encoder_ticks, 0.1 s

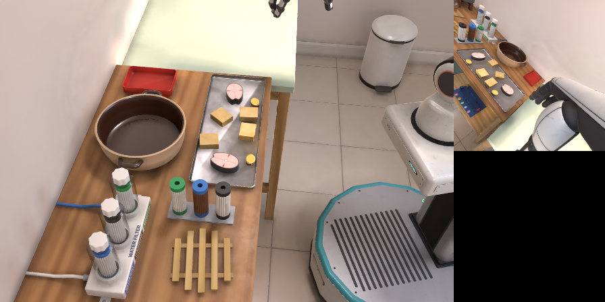R joints 66 1 108 20 71 -102, 374 -387 247, 0 0 -100, 100 0 0, 136, tips 21 -15 175, 30 148 177, 6 149 178, -18 150 173, -40 147 146. Torso joints 523. Base. Camera 859 842 1048, -14 -65 -74, -98 20 1
2799,2060,3279,2270,2856,882,136,21,-15,175,30,148,177,6,149,178,-18,150,173,-40,147,146,523,0,0,2048

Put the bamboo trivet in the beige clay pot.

2800,2062,3278,2271,2856,882,136,21,-15,175,30,148,177,6,149,178,-18,150,173,-40,147,146,523,0,0,2048
